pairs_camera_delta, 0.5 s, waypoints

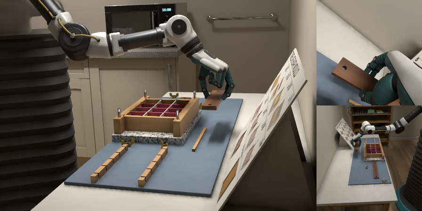R 170 -32 1221, 4 97 24, 96 3 -28, 34, tips 15 22 124, 24 71 125, 6 72 125, -10 41 58, -22 41 52. Base. Camera 387, -4 -97 -24

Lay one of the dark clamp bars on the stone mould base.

position x=-1 y=-16 z=-4 rotation rx=+0.1 ry=-0.1 rz=+0.1 grip=-14 thumb thumb_x=+3 thumb_y=+27 thumb_z=-8 index index_x=-1 index_y=-14 index_z=-3 middle middle_x=-1 middle_y=-14 middle_z=-5 ring ring_x=+0 ring_y=+1 ring_z=-1 little little_x=+0 little_y=+0 little_z=+0 | base forward=+0 left=+0 turn_left=+0.0
